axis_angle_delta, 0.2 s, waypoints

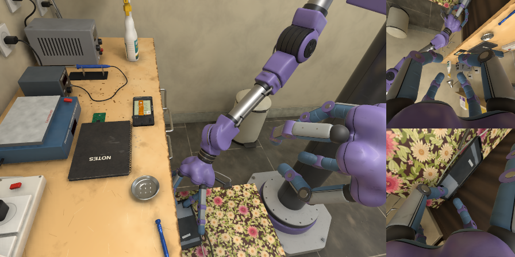R 676 -117 531, 56 17 -81, 81 -29 50, 25, tips 0 -22 178, 146 0 158, 0 23 179, -146 0 157. L 588 93 977, 0 -74 -67, 71 48 -52, 58, tips 0 39 179, 39 0 179, 0 -39 179, -38 0 179. Camera 903 209 1264, -44 -58 -68, -84 54 8

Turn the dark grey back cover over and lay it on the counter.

right position: -1.0 -0.6 -0.2; rotation: -0.41 0.90 0.16 0.1; gripper: 2.7; thumb: 0.0 -0.2 0.1; index: 0.0 0.0 0.0; middle: 0.0 0.1 0.0; ring: 0.1 0.0 0.0
left position: 0.0 0.0 0.0; thumb: 0.0 0.0 0.0; index: 0.0 0.0 0.0; middle: 0.0 0.0 0.0; ring: 0.0 0.0 0.0
